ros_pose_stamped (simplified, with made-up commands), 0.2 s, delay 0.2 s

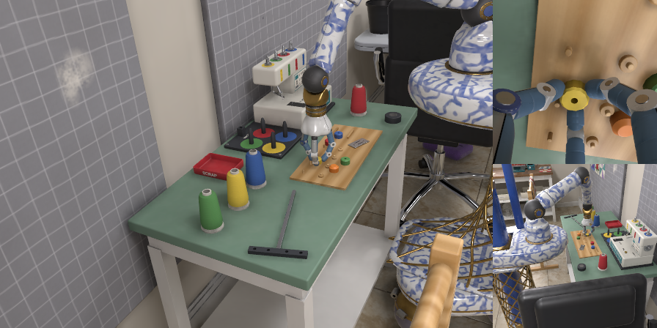R 418 331 765, 0 1 -100, -97 26 0, 22, tips 0 -19 147, 17 10 147, -16 10 147. Base. Camera -97 1457 1470, 49 -71 -50, -85 -52 -10
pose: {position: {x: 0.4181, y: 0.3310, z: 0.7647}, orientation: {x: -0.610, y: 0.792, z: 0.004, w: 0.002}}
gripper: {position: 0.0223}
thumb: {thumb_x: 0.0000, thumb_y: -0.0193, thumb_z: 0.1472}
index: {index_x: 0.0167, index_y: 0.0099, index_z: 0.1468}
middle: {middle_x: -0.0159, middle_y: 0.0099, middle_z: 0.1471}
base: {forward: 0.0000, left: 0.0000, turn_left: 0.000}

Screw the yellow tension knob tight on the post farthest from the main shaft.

pose: {position: {x: 0.4194, y: 0.3299, z: 0.7827}, orientation: {x: -0.612, y: 0.791, z: 0.004, w: 0.002}}
gripper: {position: 0.0050}
thumb: {thumb_x: 0.0000, thumb_y: 0.0022, thumb_z: 0.1346}
index: {index_x: -0.0109, index_y: -0.0061, index_z: 0.1273}
middle: {middle_x: 0.0115, middle_y: -0.0074, middle_z: 0.1267}
base: {forward: 0.0001, left: 0.0001, turn_left: 0.000}
